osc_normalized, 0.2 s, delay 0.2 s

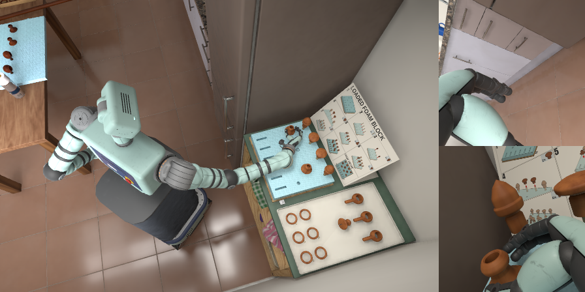R 618 -470 911, 67 67 -31, 71 -70 3, 38, tips 13 14 105, 19 65 106, 6 65 105. L 83 384 692, 17 29 -94, -98 8 -16, 81, tips 13 10 103, 18 -89 104, 3 -90 105. Base. Camera -139 -587 2216, 33 26 -91, 57 -82 -3

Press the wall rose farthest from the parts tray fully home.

[-0.001, 0.010, 0.009, -0.091, 0.134, -0.014, 0.05, 0.000, 0.000, 0.000, 0.000, 0.000, 0.000, 0.000, 0.000, 0.000, 0.000, 0.000, 0.000, 0.000, 0.000, 0.000, -1.00, 0.000, 0.000, 0.000, 0.000, 0.000, 0.000, 0.000, 0.000, 0.000, 0.000, 0.000, 0.000]
